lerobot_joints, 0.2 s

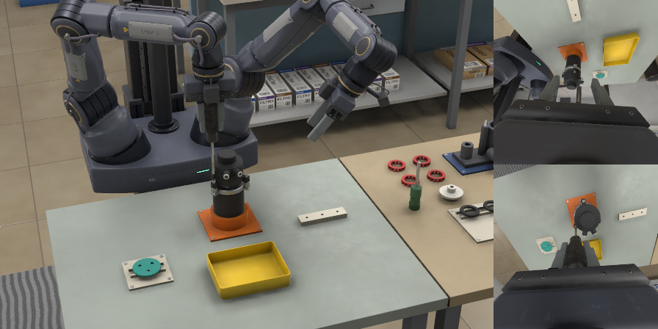R joints -24 35 28 73 -29 91 61, 432 27 290, 0 0 -100, 14 99 0, 29. L joints 28 31 32 65 -3 99 -107, 485 251 270, -20 -54 -82, 94 -34 0, 61. Torso joints 530. Base. Camera 1968 -352 1146, -82 24 -52, 30 95 -2
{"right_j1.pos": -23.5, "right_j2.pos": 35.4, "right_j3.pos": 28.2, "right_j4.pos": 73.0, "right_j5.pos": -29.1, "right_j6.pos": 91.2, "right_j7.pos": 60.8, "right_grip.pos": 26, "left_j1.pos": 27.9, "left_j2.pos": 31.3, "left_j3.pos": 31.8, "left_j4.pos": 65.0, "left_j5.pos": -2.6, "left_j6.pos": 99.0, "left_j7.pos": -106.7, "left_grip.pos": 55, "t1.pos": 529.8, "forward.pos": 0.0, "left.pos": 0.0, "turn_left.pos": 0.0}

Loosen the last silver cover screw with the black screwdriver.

{"right_j1.pos": -25.0, "right_j2.pos": 35.0, "right_j3.pos": 25.2, "right_j4.pos": 73.8, "right_j5.pos": -27.7, "right_j6.pos": 90.0, "right_j7.pos": 76.4, "right_grip.pos": 17, "left_j1.pos": 27.9, "left_j2.pos": 31.3, "left_j3.pos": 31.8, "left_j4.pos": 65.1, "left_j5.pos": -2.6, "left_j6.pos": 98.9, "left_j7.pos": -106.7, "left_grip.pos": 55, "t1.pos": 530.2, "forward.pos": -0.1, "left.pos": 0.0, "turn_left.pos": 0.0}
